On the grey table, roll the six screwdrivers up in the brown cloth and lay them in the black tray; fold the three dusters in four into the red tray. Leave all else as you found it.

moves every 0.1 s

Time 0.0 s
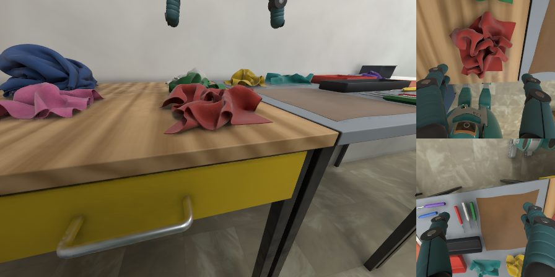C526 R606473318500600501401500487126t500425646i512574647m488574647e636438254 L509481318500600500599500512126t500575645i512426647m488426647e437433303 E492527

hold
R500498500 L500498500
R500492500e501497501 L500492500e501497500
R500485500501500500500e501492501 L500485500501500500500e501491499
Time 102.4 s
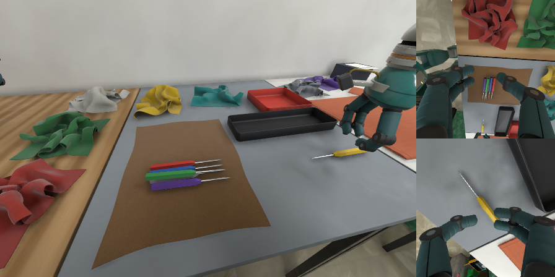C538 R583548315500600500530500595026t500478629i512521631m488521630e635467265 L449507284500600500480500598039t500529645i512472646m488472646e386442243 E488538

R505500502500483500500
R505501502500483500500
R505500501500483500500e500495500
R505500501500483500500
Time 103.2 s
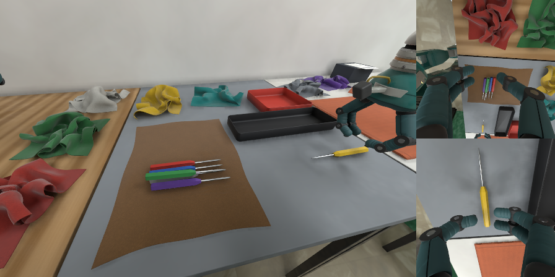C538 R587550316500600500482500598026t500478629i512521631m488521630e635465265 L449507284500600500480500598039t500529645i512472646m488472646e386442243 E488538

R501508500500495500500
R501509500500497500500
R500506500
hold
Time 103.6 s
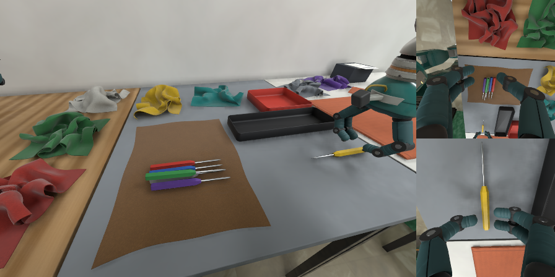C538 R587553316500600500479500598026t500478629i512521631m488521630e635467265 L449507284500600500480500598039t500529645i512472646m488472646e386442243 E488538

hold
R500502499
R500505499
R499508499
R499509499
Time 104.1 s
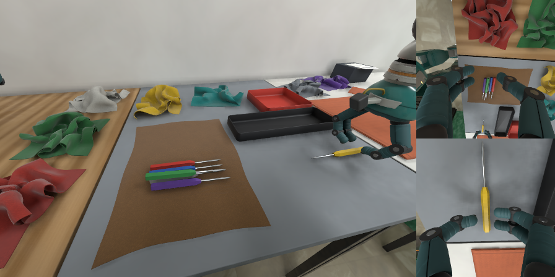C538 R587555315500600500479500598026t500478629i512521631m488521630e635468265 L449507284500600500480500598039t500529645i512472646m488472646e386442243 E488538

R499509498
R499509498
R499508499
R500507500
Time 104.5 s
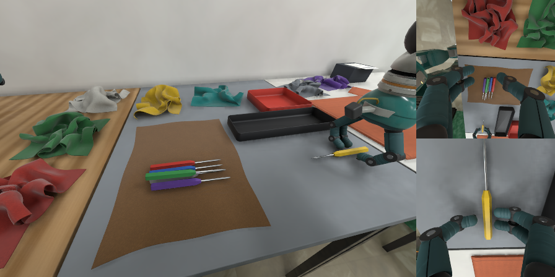C538 R587558315500600500479500598026t500478629i512521631m488521630e635470266 L449507284500600500480500598039t500529645i512472646m488472646e386442243 E488538

R500505500
R500504500
hold
Ri500501500
hold
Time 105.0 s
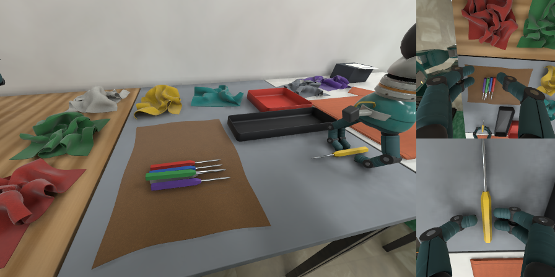C538 R587560315500600500479500598025t500478629i512520630m488521630e634471266 L449507284500600500480500598039t500529645i512472646m488472646e386442243 E488538

hold
Rt500505500i500496500m500496500
hold
Ri500496501m500496501
Rt500503501i500496501m500496501
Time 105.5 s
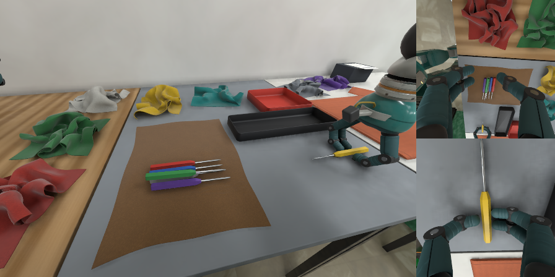C538 R587560315500600500479500598017t500483629i512517630m488517630e634471266 L449507284500600500480500598039t500529645i512472646m488472646e386442243 E488538

Ri500496501m500496501
Rt500503500i500495500m500495500
Rt500499500i500495500m500495500
Rt500500499i500500499m500499499
Rt500502498i500499499m500499499
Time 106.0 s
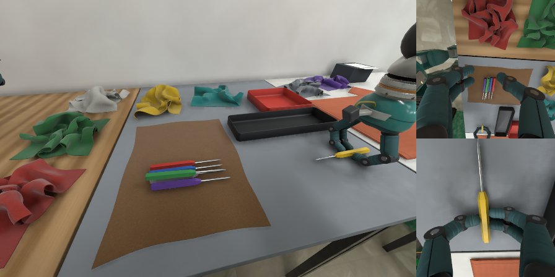C538 R587560315500600500479500598012t500483630i512513631m488513631e634471266 L449507284500600500480500598039t500529645i512472646m488472646e386442243 E488538

hold
Rt500504499i500498500m500498500
Rt500503499
hold
Rt500503499
Ri500497499m500497499
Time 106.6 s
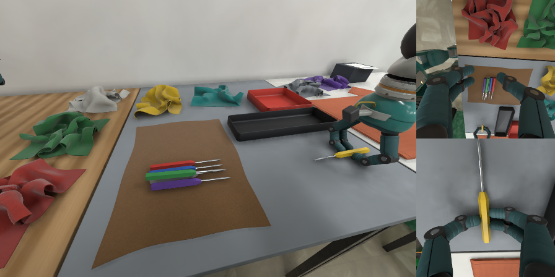C538 R587560315500600500479500598012t500484629i512513630m488514630e634471266 L449507284500600500480500598039t500529645i512472646m488472646e386442243 E488538

hold
hold
R501498499
R501494499
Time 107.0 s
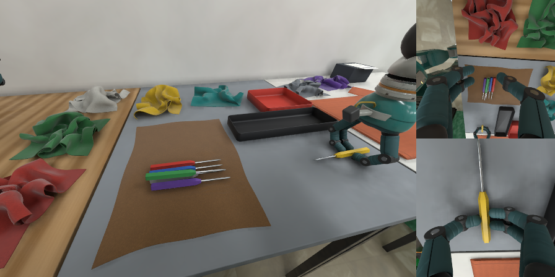C538 R587560315500600500479500598011t500484629i512513630m488513630e634471266 L449507284500600500480500598039t500529645i512472646m488472646e386442243 E488538

R500491501
R499491501
R500491500
R500491500
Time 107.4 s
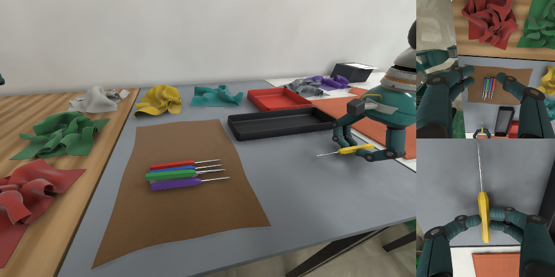C538 R587556315500600500479500598011t500484629i512513630m488513630e635469265 L449507284500600500480500598039t500529645i512472646m488472646e386442243 E488538

R500491500
R500492500
hold
R500499500
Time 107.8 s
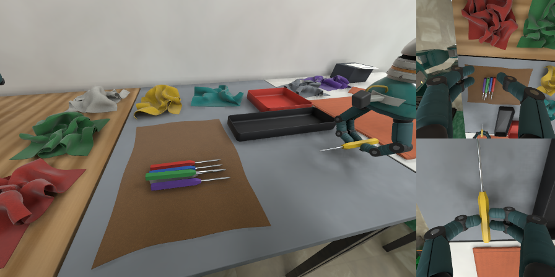C538 R587553315500600500479500598011t500484629i512513630m488513630e635467265 L449507284500600500480500598039t500529645i512472646m488472646e386442243 E488538

hold
hold
R497497499500504500500
R495494497500508500500
R492491495500513500500
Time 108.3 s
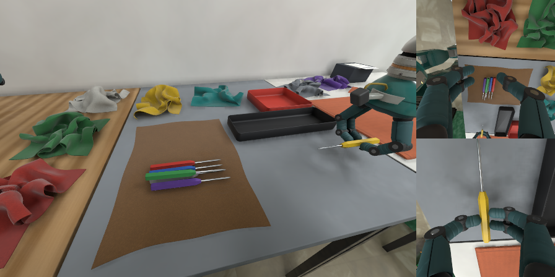C538 R586551314500600500484500599011t500484629i512513630m488513630e635467265 L449507284500600500480500598039t500529645i512472646m488472646e386442243 E488538

R490489493500516500500
R488488493500518500500
R488488493500518500500
R487490493500518500500
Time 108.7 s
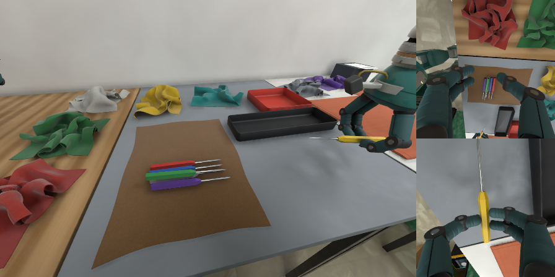C538 R581546311500600500510500599011t500484630i512513630m488513630e635465265 L449507284500600500480500598039t500529645i512472646m488472646e386442243 E488538

R486492494500518500500
R485494495500518500500
R484496495500518500500
R482498496500517500500
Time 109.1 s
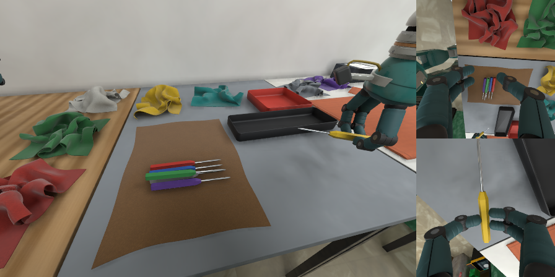C538 R574544309500600500537500593011t500484630i512513630m488513630e634466267 L449507284500600500480500598039t500529645i512472646m488472646e386442243 E488538

R481499496500517500500
R481499496500518500500e491506511
R482500496500518500500
R482499497500518500500
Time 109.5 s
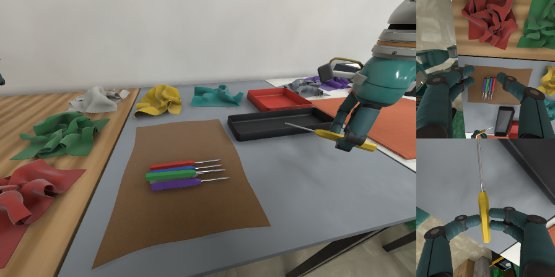C538 R566543307500600501560500580011t500484630i512513630m488513630e630469271 L449507284500600500480500598039t500529645i512472646m488472646e386442243 E488538

R482500496499518500500
R481499497500518500500
R481499496500518500500
R482499496500518500500
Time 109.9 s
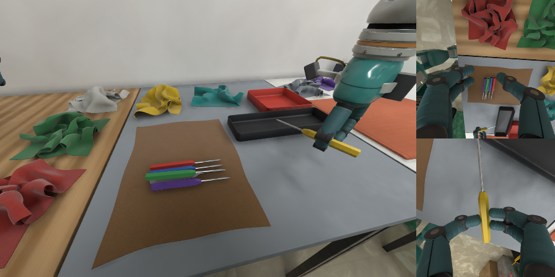C538 R558543305500600500579500561011t500484630i512513630m488513630e626474276 L449507284500600500480500598039t500529645i512472646m488472646e386442243 E488538

R482500496500518500500
R481500497500518500500
R482499497500518500500
R482499496500518500500
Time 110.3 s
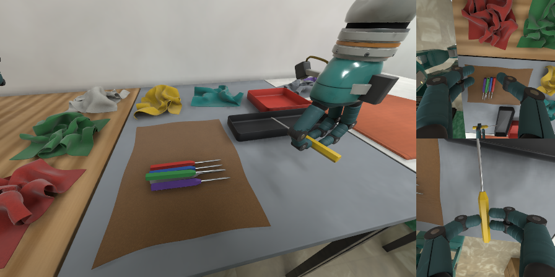C538 R550543304500600500593500537011t500484630i512513630m488513630e621478280 L449507284500600500480500598039t500529645i512472646m488472646e386442243 E488538

R481499496500518500500
R481500496500518500500
R482500496500518500500
R481499497500518500500
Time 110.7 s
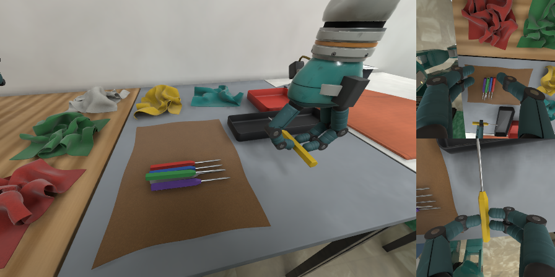C538 R542543302500600500599500511011t500485629i512512630m488513630e615482284 L449507284500600500480500598039t500529645i512472646m488472646e386442243 E488538

R480499498500517500500
R479500498500518500500
R479501498500518499500
R478501499500518499500
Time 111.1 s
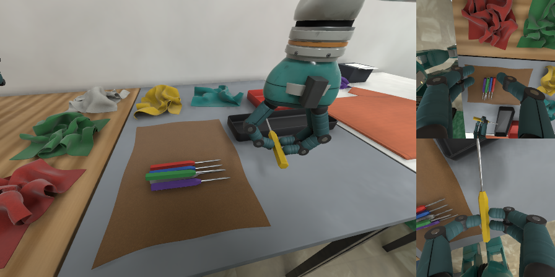C538 R534542301500600500599500487011t500485629i512512630m488513630e607486288 L449507284500600500480500598039t500529645i512472646m488472646e386442243 E488538

R477501499500518500500
R478500499500517500500
R478500500501518500500
R477501500501518500500
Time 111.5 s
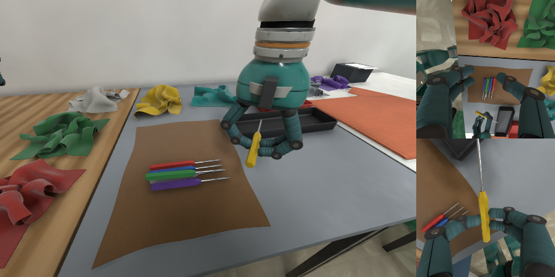C538 R523543301500600500591500458011t500485629i512512630m488513630e597490292 L449507284500600500480500598039t500529645i512472646m488472646e386442243 E488538

R477501500500518500500
R477501500500518500500
R477501500500518500500
R477501499500517500500
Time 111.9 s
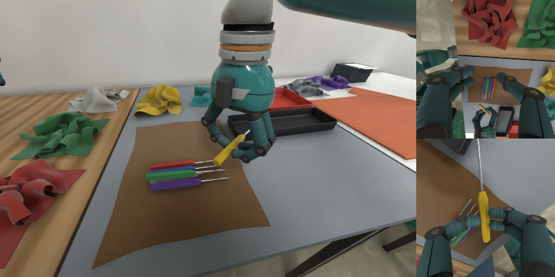C538 R514543301500600500578500437011t500485629i512512630m488513630e587493294 L449507284500600500480500598039t500529645i512472646m488472646e386442243 E488538

R477500499500517500500
R477500500500518500500
R477500500501518500500
R477501500501518500500e479497505
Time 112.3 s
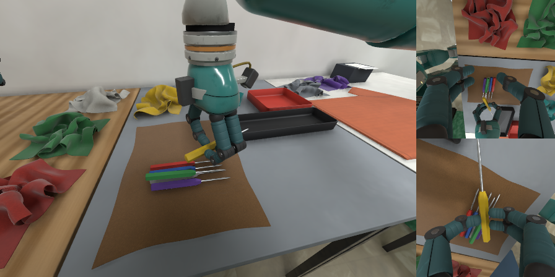C538 R504543300500600500558500419011t500485629i512512630m488513630e577496295 L449507284500600500480500598039t500529645i512472646m488472646e386442243 E488538

R477501499500518500500e480491506
R477502499500518501500e479495503
R477504499500517501500
R478508499500516500500
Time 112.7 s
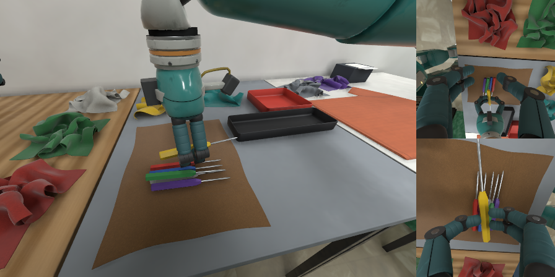C538 R493545300500600500531500405011t500485629i512512630m488513630e567494297 L449507284500600500480500598039t500529645i512472646m488472646e386442243 E488538

R480510499500514500500
R484512498500509500500
R489514498500504500500
R495512499
